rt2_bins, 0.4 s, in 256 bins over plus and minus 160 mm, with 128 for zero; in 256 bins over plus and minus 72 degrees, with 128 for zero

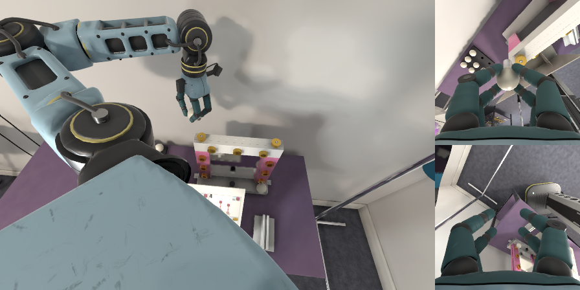R 463 -260 1120, 0 0 -100, -100 9 0, 39, tips 18 -27 131, 19 28 131, -19 27 131, -19 -27 131. L 280 408 1134, -13 0 -99, 5 -100 0, 12, tips 19 14 130, 19 -15 131, -19 -15 131, -19 16 130. Base. Head 52 56. Camera 96 57 1543, 34 44 -83, 79 -61 0

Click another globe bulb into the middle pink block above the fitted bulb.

0 128 128 128 128 128 128 167 128 128 128 128 128 128 128 128 128 128 128 128 163 55 130 139 127 149 255 128 128 128 128 128 128 128 128 128 128 128 128 128 128 128 128 128
